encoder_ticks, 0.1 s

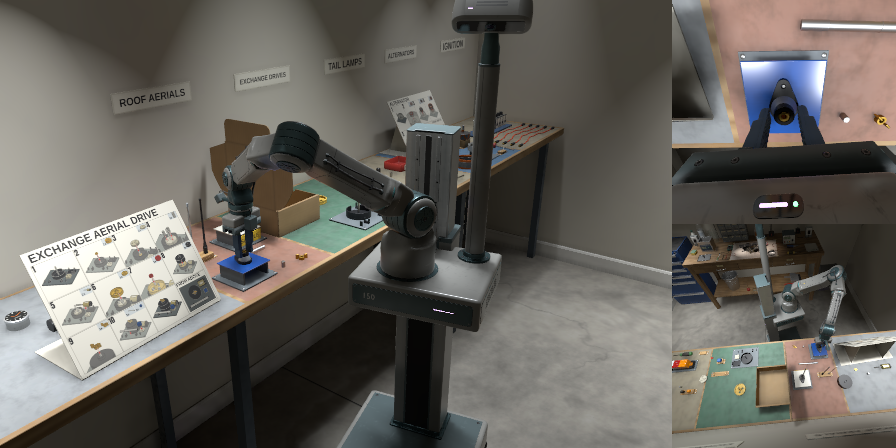R joints 31 53 -69 111 59 61 152, 143 -467 936, -1 -1 -100, -99 16 0, 34. Torso joints 544. Base. Camera 1414 423 1637, -84 -39 -38, -42 91 -2
2402,2656,1259,3311,2719,2739,3776,34,544,0,0,2048

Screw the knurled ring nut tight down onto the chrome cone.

2404,2654,1262,3310,2714,2739,3762,39,544,0,0,2048
